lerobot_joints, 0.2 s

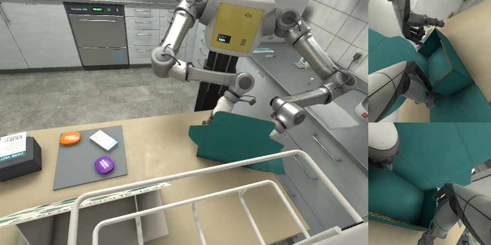R joints 65 24 -77 108 37 -116 100, 590 -33 78, -11 -28 -95, 95 -31 -2, 72, tips 9 -9 133, 16 112 134, 7 47 80, -11 43 71. L joints 47 54 -63 109 56 -39 -13, 657 147 38, 34 0 -94, -27 96 -9, 0, tips 18 -41 123, 20 -57 124, 7 -49 67, -11 -46 60. Torso joints 808. Base. Camera 1180 -131 686, -70 -3 -72, -16 98 12
{"right_j1.pos": 65.3, "right_j2.pos": 24.0, "right_j3.pos": -76.5, "right_j4.pos": 107.7, "right_j5.pos": 37.2, "right_j6.pos": -115.7, "right_j7.pos": 99.9, "right_grip.pos": 70, "right_thumb_x.pos": 8.9, "right_thumb_y.pos": -9.5, "right_thumb_z.pos": 132.9, "right_index_x.pos": 15.7, "right_index_y.pos": 111.6, "right_index_z.pos": 134.4, "right_middle_x.pos": 6.7, "right_middle_y.pos": 46.7, "right_middle_z.pos": 80.1, "right_ring_x.pos": -10.8, "right_ring_y.pos": 43.1, "right_ring_z.pos": 70.6, "left_j1.pos": 47.0, "left_j2.pos": 54.2, "left_j3.pos": -62.6, "left_j4.pos": 109.4, "left_j5.pos": 55.9, "left_j6.pos": -38.5, "left_j7.pos": -12.9, "left_grip.pos": 0, "left_thumb_x.pos": 18.0, "left_thumb_y.pos": -41.0, "left_thumb_z.pos": 122.7, "left_index_x.pos": 19.8, "left_index_y.pos": -57.1, "left_index_z.pos": 123.9, "left_middle_x.pos": 7.3, "left_middle_y.pos": -48.8, "left_middle_z.pos": 67.4, "left_ring_x.pos": -10.9, "left_ring_y.pos": -46.4, "left_ring_z.pos": 60.0, "t1.pos": 808.2, "forward.pos": 0.0, "left.pos": 0.0, "turn_left.pos": 0.0}

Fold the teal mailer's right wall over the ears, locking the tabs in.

{"right_j1.pos": 70.8, "right_j2.pos": 27.0, "right_j3.pos": -79.3, "right_j4.pos": 110.7, "right_j5.pos": 42.4, "right_j6.pos": -111.0, "right_j7.pos": 99.9, "right_grip.pos": 59, "right_thumb_x.pos": 10.4, "right_thumb_y.pos": 0.2, "right_thumb_z.pos": 133.9, "right_index_x.pos": 15.7, "right_index_y.pos": 103.4, "right_index_z.pos": 135.5, "right_middle_x.pos": 6.7, "right_middle_y.pos": 46.6, "right_middle_z.pos": 80.1, "right_ring_x.pos": -10.8, "right_ring_y.pos": 43.8, "right_ring_z.pos": 71.5, "left_j1.pos": 47.0, "left_j2.pos": 54.2, "left_j3.pos": -62.6, "left_j4.pos": 109.4, "left_j5.pos": 55.8, "left_j6.pos": -38.5, "left_j7.pos": -12.8, "left_grip.pos": 0, "left_thumb_x.pos": 18.1, "left_thumb_y.pos": -40.4, "left_thumb_z.pos": 122.7, "left_index_x.pos": 19.8, "left_index_y.pos": -58.0, "left_index_z.pos": 123.8, "left_middle_x.pos": 7.2, "left_middle_y.pos": -48.0, "left_middle_z.pos": 68.2, "left_ring_x.pos": -10.9, "left_ring_y.pos": -45.6, "left_ring_z.pos": 60.6, "t1.pos": 807.6, "forward.pos": 0.1, "left.pos": 0.0, "turn_left.pos": 0.0}
